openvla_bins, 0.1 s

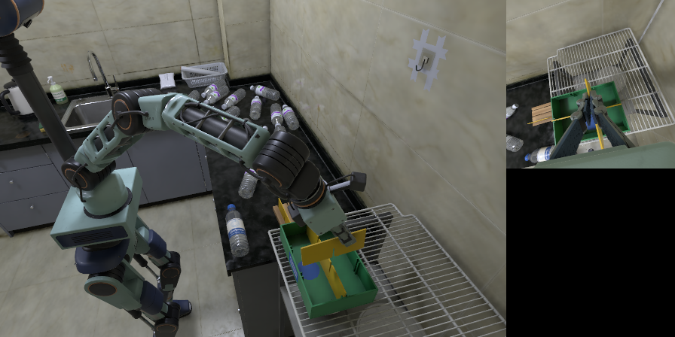R 195 143 621, 55 56 63, 22 63 -75, 2. Base. Camera 941, -6 -76 -65

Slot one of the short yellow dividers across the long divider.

128 129 128 128 128 128 0 128 128 128
